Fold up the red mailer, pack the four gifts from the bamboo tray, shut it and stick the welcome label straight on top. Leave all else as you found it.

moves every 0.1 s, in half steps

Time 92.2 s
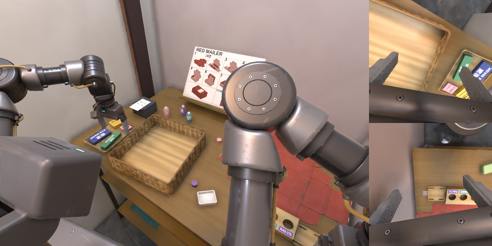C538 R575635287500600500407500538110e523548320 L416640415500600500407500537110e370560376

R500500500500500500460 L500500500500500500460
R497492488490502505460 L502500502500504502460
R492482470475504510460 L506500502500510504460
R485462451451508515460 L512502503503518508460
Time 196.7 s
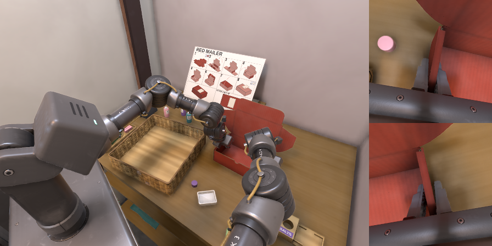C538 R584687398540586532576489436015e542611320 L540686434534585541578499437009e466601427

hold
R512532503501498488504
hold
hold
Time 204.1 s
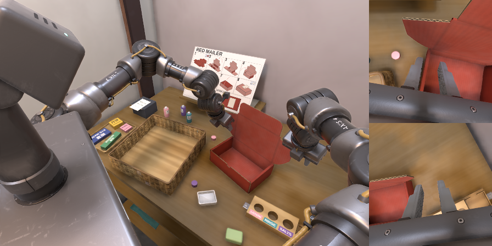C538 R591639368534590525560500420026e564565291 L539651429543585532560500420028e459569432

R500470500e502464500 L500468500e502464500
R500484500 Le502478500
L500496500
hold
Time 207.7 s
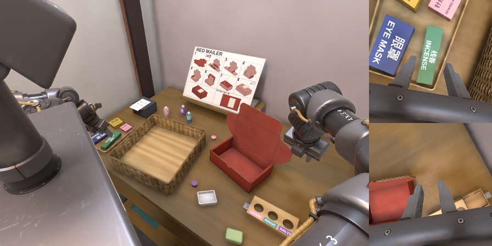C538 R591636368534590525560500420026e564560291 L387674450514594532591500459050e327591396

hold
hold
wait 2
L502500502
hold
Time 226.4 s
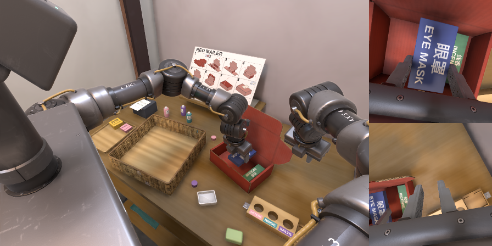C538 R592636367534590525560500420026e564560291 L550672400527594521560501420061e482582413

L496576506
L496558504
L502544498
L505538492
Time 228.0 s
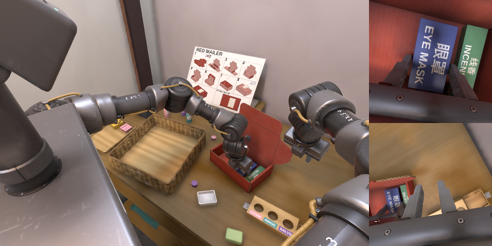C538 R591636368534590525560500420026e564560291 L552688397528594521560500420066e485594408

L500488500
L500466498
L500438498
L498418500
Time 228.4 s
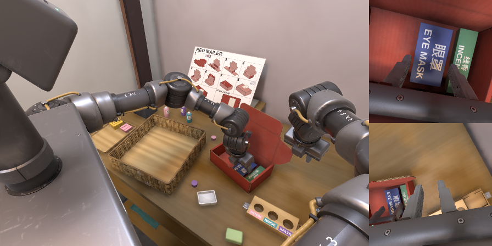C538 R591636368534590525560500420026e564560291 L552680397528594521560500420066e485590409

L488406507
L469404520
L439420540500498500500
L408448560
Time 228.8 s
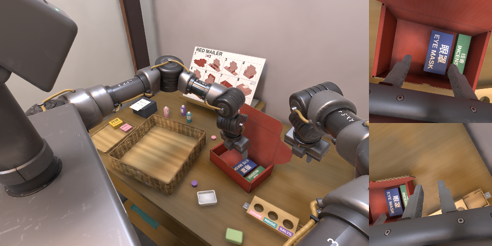C538 R592636367534590525560500420026e564560291 L544662402528594521560500420066e479578417

L385470574500496500500e404472587
L377478581e390476586
L377480581500496500500e381478578
L377484577e376486569
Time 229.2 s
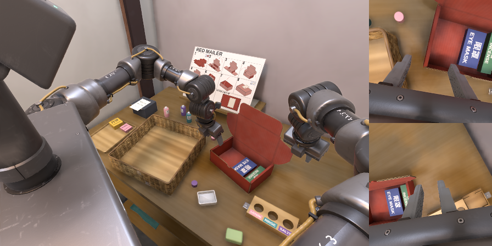C538 R591636368534590525560500420026e564560291 L520657418528593522562500421066e458573434

L375484575500496500500e366488561
L375486573
L373490571500496500500
L370494567502496500500
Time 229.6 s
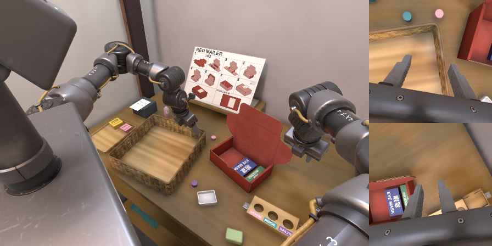C538 R591636368534590525560500420026e564560291 L495655432528593523564500423066e429572445

L370498563
L370500563500498500500
L372502561500496500500e343510491
L370502561
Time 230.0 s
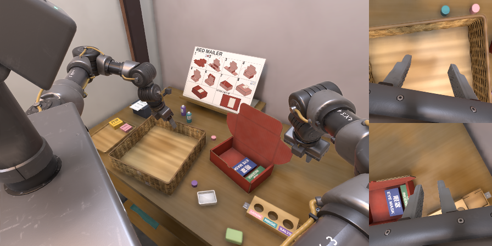C538 R591636368534590525560500420026e564560291 L469655445528593524565500424066e397574446

L370502561502496500500
L370502561
L368502563502496500500
L368504563
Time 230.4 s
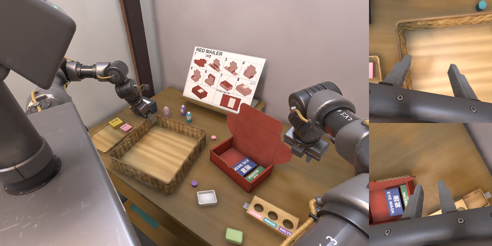C538 R591636368534590525560500420026e564560291 L442655458528593526567500426066e367579437

L370508559500496500500
L370512559500496500500e401524429
L370514559502496498500e419526431
L372518559e432520437
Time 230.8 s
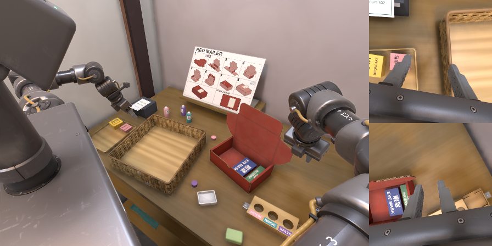C538 R591636368534590525560500420026e564560291 L416658470528592526569500427066e346584423

L370520559502496500500e446512446
L368522559e459508455
L377528554502496500500e472506468
L391540548e485504483
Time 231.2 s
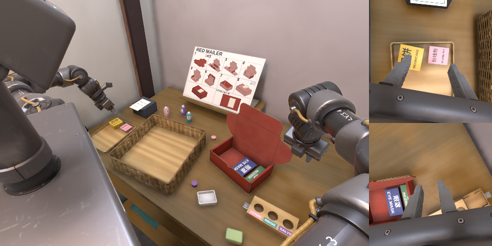C538 R591636368534590525560500420026e564560291 L390663481528592527570500429066e338586414

L418548536e496510494
L457552521
L486542507
L498522500
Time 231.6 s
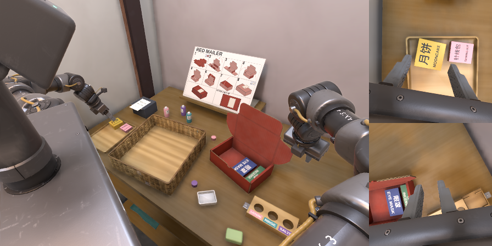C538 R591636368534590525560500420026e564560291 L382672485528592528570500429066e338587413

hold
hold
hold
L500522500500500500503
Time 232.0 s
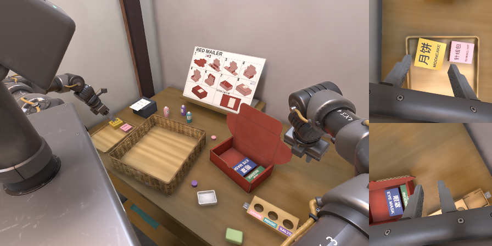C538 R591636368534590525560500420026e564560291 L382673485528592528570500429066e338587413

L500544502
L502550502
L500546500
L500538500
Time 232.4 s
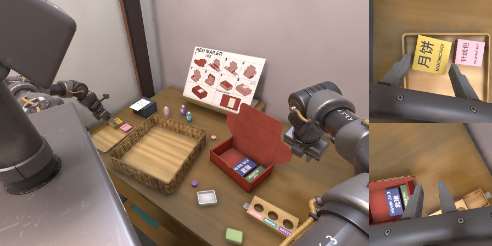C538 R591636368534590525560500420026e564560291 L382683485528592528570500429069e340588416

L500534498
L500520498e504510504
hold
hold
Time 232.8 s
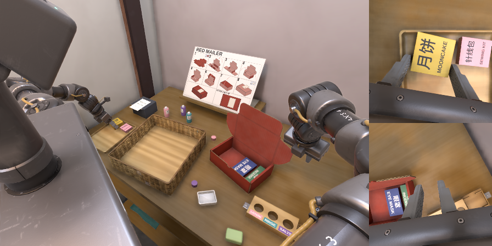C538 R591636368534590525560500420026e564560291 L382686485528592528570500429069e341590417

hold
hold
L500500500500500500497
hold
hold
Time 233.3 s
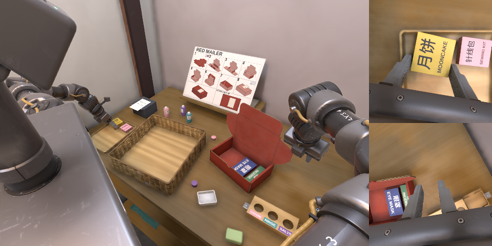C538 R591636368534590525560500420026e564560291 L382686485528592528570500429066e341589417

L500498500500500500497
hold
L500500500500500500497
hold
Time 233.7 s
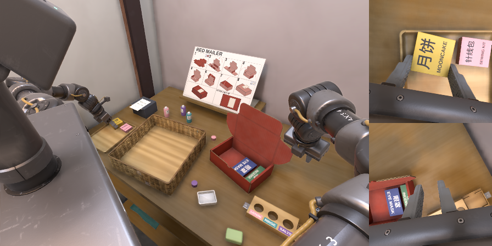C538 R591636368534590525560500420026e564560291 L382686485528592528570500429062e341589417

hold
L500500500500500500497
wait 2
L500478500
L500454500
L502426500
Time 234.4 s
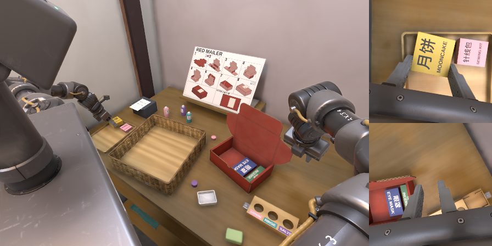C538 R591636368534590525560500420026e564560291 L382682486528592528570500429061e340588416

L504410496e481488481
L523402488e483492479
L549404477
L586430462500502500500
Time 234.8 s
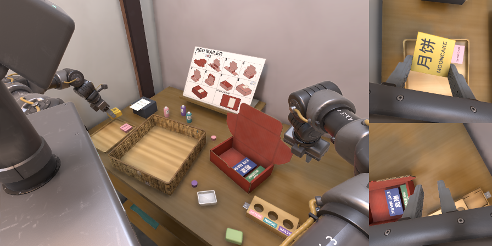C538 R591636368534590525560500420026e564560291 L385666484528592528570500429061e337586412

L615460450500504500500
L632478443
L632484441500504500500e543498545
L632484439
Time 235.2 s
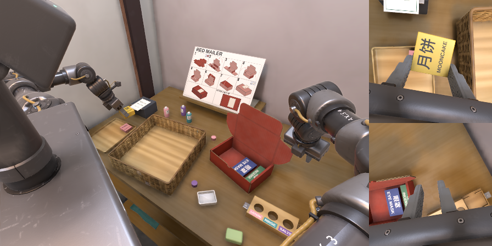C538 R591636368534590525560500420026e564560291 L411658472528592528569501428061e342584418

L630486439500504498500
L628490437
L630492439498504500500
L630492439498504500500
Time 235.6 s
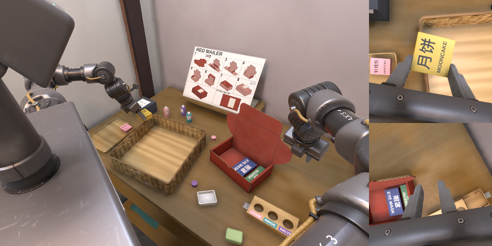C538 R591636368534590525560500420026e564560291 L436656460529592527567500426061e358580431

L632494439500504500500
L628496439500504498500
L628496437
L630496437500504498500e655476538
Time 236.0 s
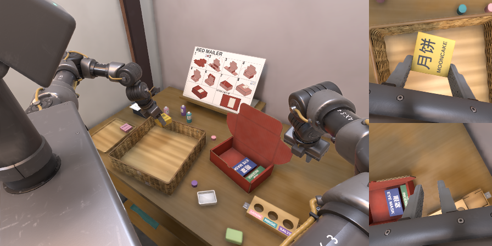C538 R591636368534590525560500420026e564560291 L463655448530592526565500424061e385576444

L628496439500504500500
L628496441500504500500
L630498439500504500500
L630500443
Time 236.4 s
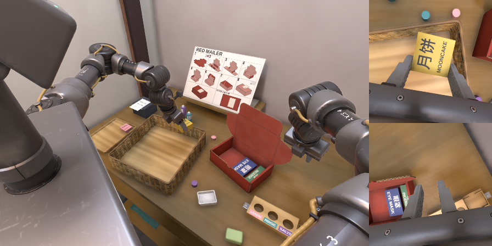C538 R591636368534590525560500420026e564560291 L489655436530592525563500423061e417573447

L633504445500504500500e650492472
L633508449
L633510455500504498500
L634516459
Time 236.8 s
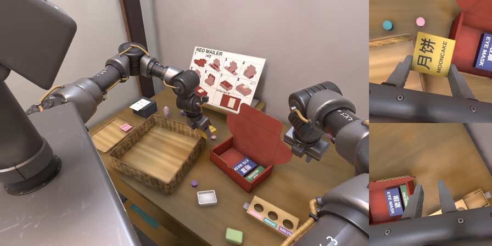C538 R591636368534590525560500420026e564560291 L516657425531592524562500421061e446572439

L634520461500504498500
L628526463502504498500
L614536468
L577558481502502500500e567536449
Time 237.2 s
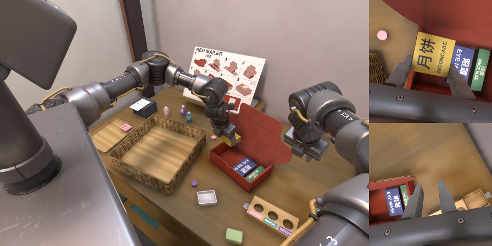C538 R591636368534590525560500420026e564560291 L542662417531592523560500420061e469578426

L536578492
L508582501
L498574504
L496556506500500498500
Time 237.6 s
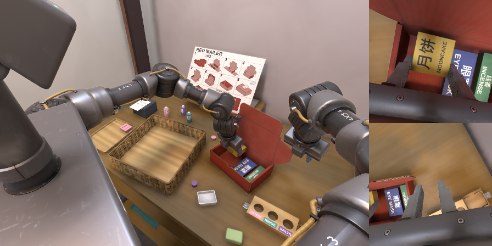C538 R591636368534590525560500420026e564560291 L547676416531592524560501420061e474587421

L498544502
L498536500
L498532500
L498520500
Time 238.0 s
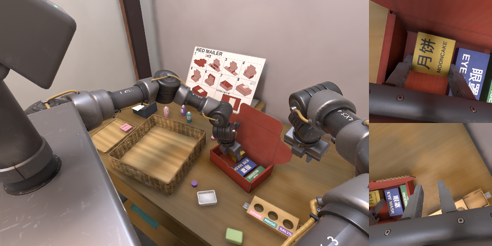C538 R591636368534590525560500420026e564560291 L547686416531592523560500420061e474593420

hold
hold
L500500500
hold
L500500500500500500505
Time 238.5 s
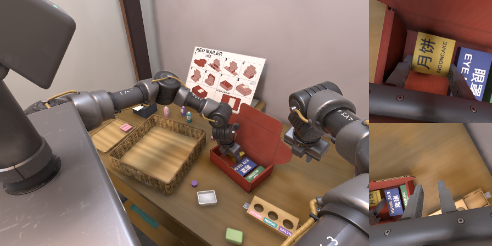C538 R591636368534590525560500420026e564560291 L547687416532592523560500420061e474594420

hold
hold
hold
L500488500
L500466500
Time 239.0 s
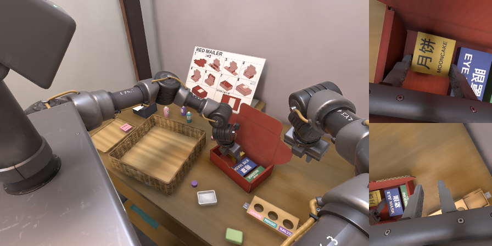C538 R591636368534590525560500420026e564560291 L547687416531592523560500420066e474593420

L500440500
L500420498
L488406503
L468402508
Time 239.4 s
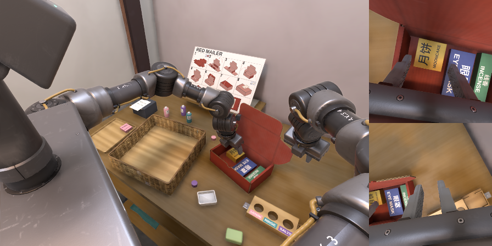C538 R591636368534590525560500420026e564560291 L546672417532592524560500420066e472584423

Re500502500 L435418518500498502500e449438544
L400446529498494502500e424452555
L372468537498494502500
L362476539498494502500
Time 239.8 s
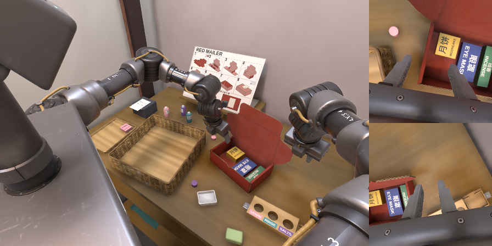C538 R591636367534590525560500420026e564560291 L532660420531592524561500421066e458574434

L361482542498494502500
L365484543498494502500
L363488547498494502500
L365492551498494502500e360496532
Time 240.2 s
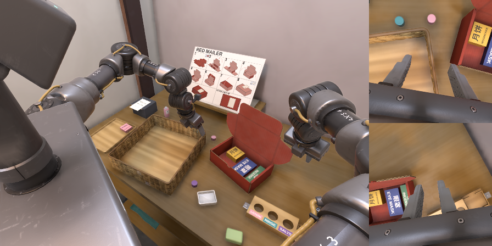C538 R591636368534590525560500420026e564560291 L501655430530592524565500424066e432572444

L367498555500494502500e357498520
L368500559500494502500
L370502559498494502500
L372500561498494502500
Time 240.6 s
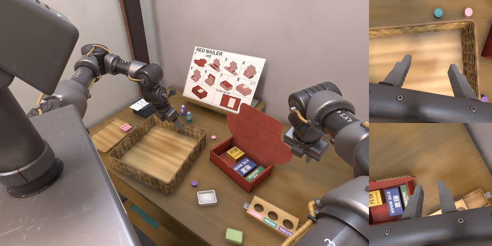C538 R591636368534590525560500420026e564561291 L475655442528593525568500426066e402574446

L372504559498494502500e352514474
L372504559500494502500
L370502559500492502500
L372504559
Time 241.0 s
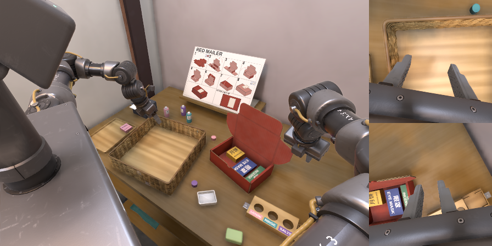C538 R591636368534590525560500420026e564560291 L452655453526593526570500429066e372577439

L372506563498494500500
L374512563498494500500
L376522565500492502500
L380530564500494502500e436518448
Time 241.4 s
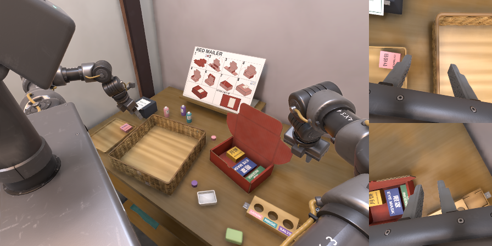C538 R591636368534590525560500420026e564560291 L423658467524594526574499433066e351582427

L390542562500494502500e453518459
L405554555
L432560539500496502500
L463558521
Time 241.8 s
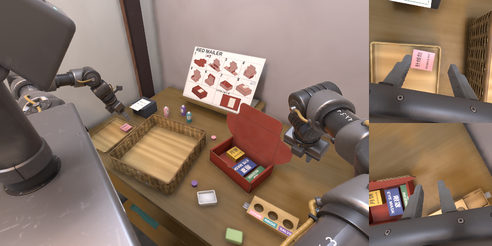C538 R591636368534590525560500420026e564560291 L405666477523594526576500435066e345584421

L488544507
L500520500
hold
hold
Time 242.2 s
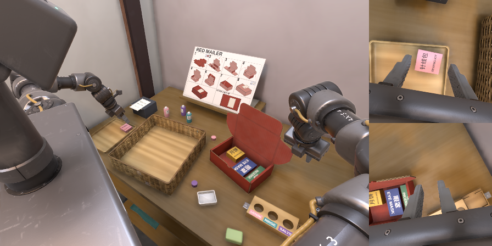C538 R591636368534590525560500420026e564560291 L402674479522594526576500435066e346584422

hold
L498520500500498500503
L496540500
L498548498
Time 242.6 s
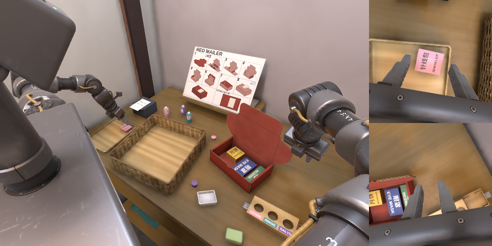C538 R591636368534590525560500420026e564560291 L402676479522594526577500436068e347584423

L500542498
L498532500
L496524502
L496522502
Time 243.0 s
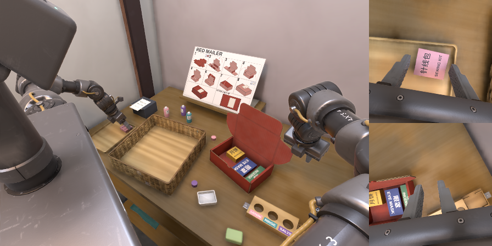C538 R591636368534590525560500420026e564560291 L402685479522594526577500436069e349584425

L498520500
L500512500
hold
hold
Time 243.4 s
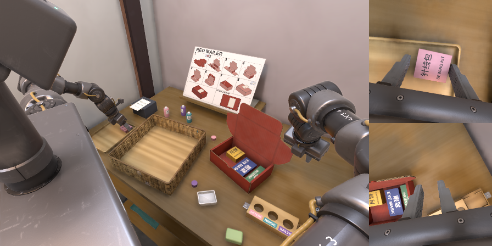C538 R591636368534590525560500420026e564560291 L401687479522594526577500436069e351584426

hold
L500500498500500500497
hold
hold
L500498500500500500497
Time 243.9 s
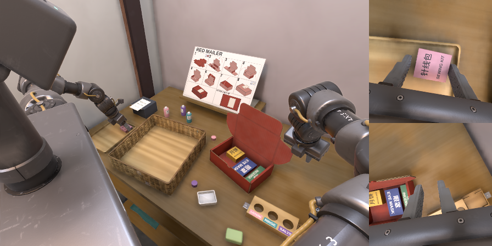C538 R591636368534590525560500420026e564560291 L401687479522594526577500436066e351584426

hold
L500500500502500500497
L500500500
L500500500500500500497
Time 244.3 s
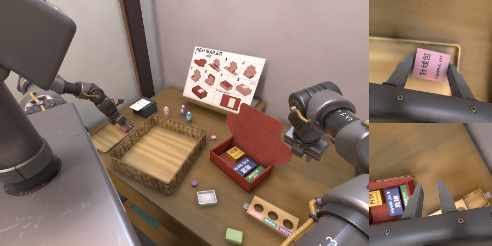C538 R591636368534590525560500420026e564560291 L401687479522594527577500436057e350584426

hold
L500500500500500500497
hold
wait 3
L500476498
